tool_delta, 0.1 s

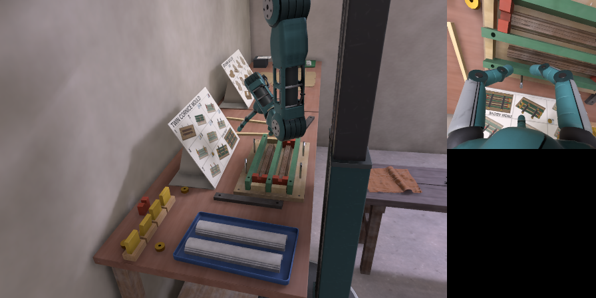R 140 577 1215, 5 100 3, -55 5 -83, 94, tips 0 -26 153, 22 13 152, -100 57 133. Base. Camera 701, -4 47 88, 100 8 0

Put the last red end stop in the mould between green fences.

R482550481498498483501t500500500i500500500m500500500
